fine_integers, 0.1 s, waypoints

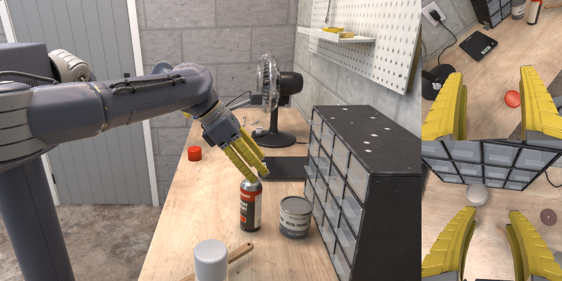R 741 70 225, 58 19 -79, 32 -95 0, 57. L 409 510 206, 80 -24 -55, -37 -92 -14, 94. Camera 878 -536 553, -35 85 -39, 93 37 -3
74130,7000,22464,-28424,-4643,-9697,5701,40881,50977,20600,26402,-6199,14588,9411

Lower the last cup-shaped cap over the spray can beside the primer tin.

71083,2625,23064,-28737,-4713,-9023,6730,39491,49980,16400,27689,-4705,13065,9121
